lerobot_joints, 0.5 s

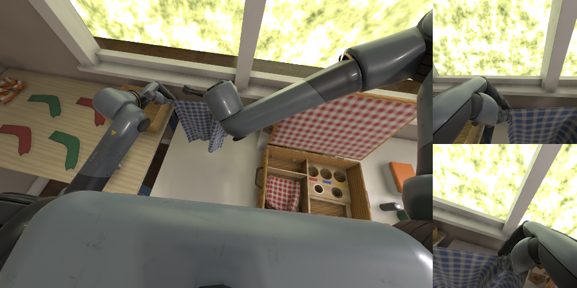R joints 95 41 -108 125 35 -76 146, 508 45 1153, 19 24 -95, 94 -33 11, 0, tips 18 39 124, 24 54 124, 6 51 125, -13 41 63. L joints -11 36 -10 134 24 -58 58, 511 214 1136, 24 -51 -82, -95 -29 -9, 0, tips 16 -41 125, 24 -53 126, 6 -51 125, -14 -43 56. Torso joints 866. Base. Head 6 63. Camera 113 6 1600, 45 5 -89, 10 -99 0
{"right_j1.pos": 95.4, "right_j2.pos": 41.0, "right_j3.pos": -108.2, "right_j4.pos": 125.2, "right_j5.pos": 34.9, "right_j6.pos": -76.3, "right_j7.pos": 146.1, "right_grip.pos": 0, "right_thumb_x.pos": 17.6, "right_thumb_y.pos": 39.0, "right_thumb_z.pos": 123.8, "right_index_x.pos": 24.1, "right_index_y.pos": 53.8, "right_index_z.pos": 124.3, "right_middle_x.pos": 5.6, "right_middle_y.pos": 51.4, "right_middle_z.pos": 124.7, "right_ring_x.pos": -13.3, "right_ring_y.pos": 41.3, "right_ring_z.pos": 62.8, "left_j1.pos": -11.0, "left_j2.pos": 36.1, "left_j3.pos": -10.0, "left_j4.pos": 133.6, "left_j5.pos": 23.5, "left_j6.pos": -58.3, "left_j7.pos": 58.5, "left_grip.pos": 0, "left_thumb_x.pos": 16.5, "left_thumb_y.pos": -40.6, "left_thumb_z.pos": 124.7, "left_index_x.pos": 24.0, "left_index_y.pos": -53.0, "left_index_z.pos": 125.7, "left_middle_x.pos": 5.6, "left_middle_y.pos": -50.6, "left_middle_z.pos": 124.9, "left_ring_x.pos": -13.6, "left_ring_y.pos": -42.8, "left_ring_z.pos": 56.1, "t1.pos": 865.9, "forward.pos": 0.0, "left.pos": 0.0, "turn_left.pos": 0.0, "pan.pos": 5.8, "tilt.pos": 62.9}

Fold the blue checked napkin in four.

{"right_j1.pos": 96.4, "right_j2.pos": 44.7, "right_j3.pos": -109.9, "right_j4.pos": 128.3, "right_j5.pos": 32.8, "right_j6.pos": -73.3, "right_j7.pos": 144.0, "right_grip.pos": 0, "right_thumb_x.pos": 17.2, "right_thumb_y.pos": 42.7, "right_thumb_z.pos": 122.5, "right_index_x.pos": 24.2, "right_index_y.pos": 52.3, "right_index_z.pos": 123.8, "right_middle_x.pos": 5.6, "right_middle_y.pos": 50.1, "right_middle_z.pos": 123.6, "right_ring_x.pos": -13.3, "right_ring_y.pos": 41.3, "right_ring_z.pos": 62.4, "left_j1.pos": -9.1, "left_j2.pos": 41.4, "left_j3.pos": -7.8, "left_j4.pos": 135.6, "left_j5.pos": 28.6, "left_j6.pos": -63.8, "left_j7.pos": 55.9, "left_grip.pos": 0, "left_thumb_x.pos": 22.8, "left_thumb_y.pos": -79.5, "left_thumb_z.pos": 104.4, "left_index_x.pos": 21.8, "left_index_y.pos": -30.4, "left_index_z.pos": 115.2, "left_middle_x.pos": 5.6, "left_middle_y.pos": -33.7, "left_middle_z.pos": 114.2, "left_ring_x.pos": -13.4, "left_ring_y.pos": -42.6, "left_ring_z.pos": 56.4, "t1.pos": 867.2, "forward.pos": 0.0, "left.pos": 0.0, "turn_left.pos": 0.0, "pan.pos": 5.7, "tilt.pos": 62.9}
